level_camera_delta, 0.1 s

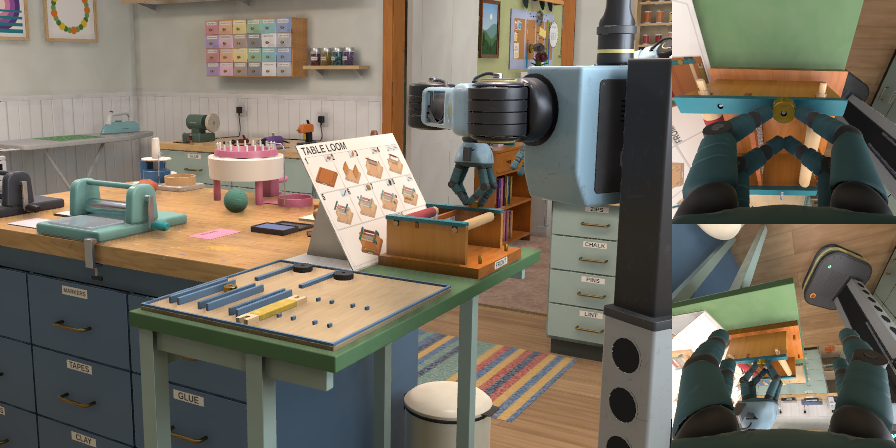R 495 246 2011, -34 88 -34, 71 0 -71, 112, tips 19 -66 131, 19 66 131, -19 66 131, -19 -66 131. L 310 304 1906, -5 100 -7, 84 0 -54, 19, tips 19 17 130, 19 -18 131, -19 -6 126, -19 6 126. Base. Camera 435, 0 18 98, 100 0 0

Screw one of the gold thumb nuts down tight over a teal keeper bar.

R500500500t500500500i500500500r500500500 L493501509500573500485t500486494i500523490m500509495r500491495 B500500500
